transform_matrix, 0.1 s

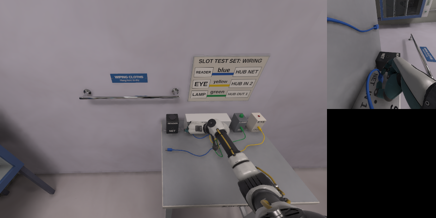R 573 -427 53, 71 -21 -67, 31 95 4, 14, tips 19 25 108, 18 64 110, 6 45 64, -10 43 57, -22 41 52. Base. Camera 76 -37 706, 73 -29 -62, -37 -93 0
matrix: -0.626 0.313 0.714 0.573 0.240 0.949 -0.205 -0.427 -0.742 0.043 -0.669 0.053; gripper: 0.014; thumb: 0.019 0.025 0.108; index: 0.018 0.064 0.110; middle: 0.006 0.045 0.064; ring: -0.010 0.043 0.057; little: -0.022 0.041 0.052
base: 0.000 0.000 0.000

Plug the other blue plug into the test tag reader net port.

matrix: -0.625 0.313 0.715 0.564 0.239 0.949 -0.206 -0.424 -0.743 0.042 -0.668 0.068; gripper: 0.016; thumb: 0.017 0.026 0.107; index: 0.017 0.068 0.108; middle: 0.006 0.045 0.070; ring: -0.010 0.042 0.061; little: -0.021 0.039 0.057
